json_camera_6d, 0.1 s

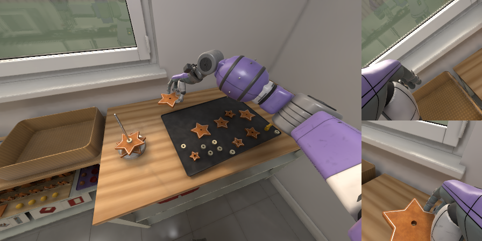R -36 -103 548, -34 78 53, -52 -62 58, 40, tips 16 11 117, 15 86 120, 7 45 63, -10 43 56. L -491 -63 282, 0 68 73, 29 70 -65, 96, tips 15 12 123, 21 -106 124, 4 -106 125, -13 -107 122. Base. Camera 508, 0 -68 -73
{"right": {"position": [-0.036, -0.103, 0.548], "rotation": [-0.782, 0.072, -0.619, -0.519, -0.624, 0.584], "gripper": 0.040, "thumb": [0.016, 0.011, 0.117], "index": [0.015, 0.086, 0.120], "middle": [0.007, 0.045, 0.063], "ring": [-0.010, 0.043, 0.056]}, "left": {"position": [-0.491, -0.063, 0.282], "rotation": [0.956, -0.218, 0.198, 0.294, 0.698, -0.653], "gripper": 0.096, "thumb": [0.015, 0.012, 0.123], "index": [0.021, -0.106, 0.124], "middle": [0.004, -0.106, 0.125], "ring": [-0.013, -0.107, 0.122]}, "base": [0.000, 0.000, 0.000]}

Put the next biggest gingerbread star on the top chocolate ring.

{"right": {"position": [-0.072, -0.107, 0.520], "rotation": [-0.690, 0.158, -0.706, -0.654, -0.554, 0.515], "gripper": 0.024, "thumb": [0.016, 0.021, 0.115], "index": [0.016, 0.074, 0.119], "middle": [0.007, 0.045, 0.063], "ring": [-0.010, 0.042, 0.056]}, "left": {"position": [-0.491, -0.063, 0.283], "rotation": [0.956, -0.219, 0.197, 0.294, 0.697, -0.653], "gripper": 0.096, "thumb": [0.015, 0.012, 0.123], "index": [0.021, -0.106, 0.124], "middle": [0.004, -0.106, 0.125], "ring": [-0.013, -0.107, 0.122]}, "base": [0.000, 0.000, 0.000]}
